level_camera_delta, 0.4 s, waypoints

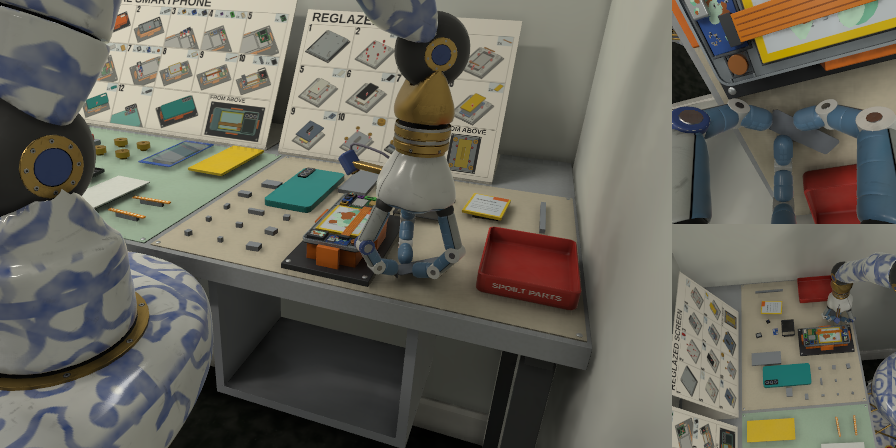R 93 314 548, -2 100 -1, 91 2 42, 21, tips 0 -20 132, 16 9 132, -15 8 132. Base. Camera 324, 1 42 91, 100 -3 0

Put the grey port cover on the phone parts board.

R500504500500500500498t500500500i498499500m501500499
